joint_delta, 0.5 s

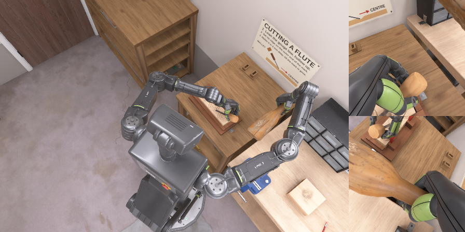R joints 96 32 -85 44 100 -95 -58, 590 -306 1094, -17 -38 -91, 25 88 -41, 0, tips 14 47 120, 22 47 124, 4 42 123, -12 47 122, -27 47 108. L joints 74 20 -84 97 60 -54 66, 474 -98 985, -24 -37 -90, -91 41 7, 32, tips 16 -20 124, 19 -68 125, 4 -66 125, -13 -62 122, -27 -63 109. Torso joints 479. Base. Camera -173 -203 2278, 33 26 -91, 59 -81 -2

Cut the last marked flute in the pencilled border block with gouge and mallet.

R501492501482505488494500t511534477i495467477m502491494l500500500 L502498501500501497501485t501462486i501523492m501508497r500503499l500500500 B500500500
